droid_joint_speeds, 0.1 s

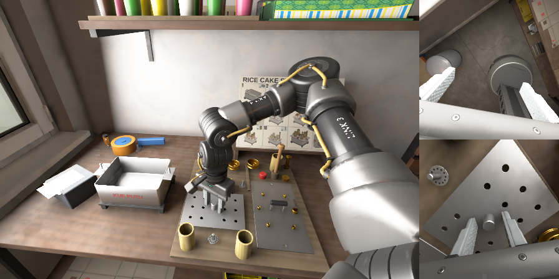R joints 114 41 -125 119 -65 6 -125, 462 -299 36, 1 0 -100, 95 32 1, 42. L joints -9 135 30 126 -72 44 155, 360 395 281, 0 0 -100, 10 -99 0, 110. Torso joints 603. Base. Head -34 32. Camera 124 -51 541, 70 -48 -52, -56 -83 0

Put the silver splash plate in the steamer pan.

[0.00, 0.01, 0.00, 0.02, 0.00, -0.01, 0.01, 0.98, 0.01, 0.00, 0.00, 0.01, 0.00, 0.00, 0.00, 0.00, 0.000, 0.000, 0.000, 0.00, 0.00, 0.00]
